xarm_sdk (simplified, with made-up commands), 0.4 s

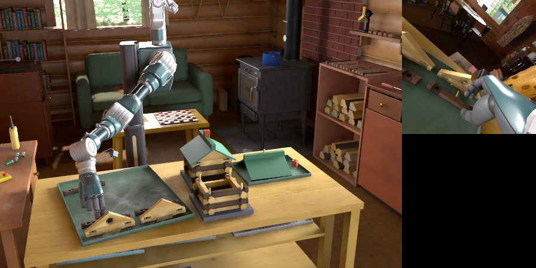R -206 -799 54, 0 -1 -100, 26 -96 1, 27, tips 15 26 124, 24 68 125, 6 67 125, -10 40 66, -21 39 59. Base. Camera 9 -2161 810, 10 94 -34, 99 -11 -2
arm.set_servo_cartesian([-205.8, -799.0, 53.6, 179.6, -0.2, 15.3])
arm.set_gripper_position(239)
arm.move_thumb(14.7, 25.7, 124.3)
arm.move_index(24.2, 67.8, 125.5)
arm.move_middle(6.3, 67.4, 125.1)
arm.move_ring(-9.7, 39.9, 65.9)
arm.move_little(-21.4, 38.6, 59.4)
base.move(0.0, 0.0, 0.0)

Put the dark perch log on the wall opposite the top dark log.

arm.set_servo_cartesian([-207.3, -797.3, 28.1, 179.7, -0.8, 15.3])
arm.set_gripper_position(236)
arm.move_thumb(14.8, 26.2, 124.4)
arm.move_index(24.2, 67.5, 125.5)
arm.move_middle(6.2, 67.1, 125.1)
arm.move_ring(-9.7, 39.8, 65.8)
arm.move_little(-21.1, 38.6, 59.5)
base.move(0.1, 0.1, 0.0)
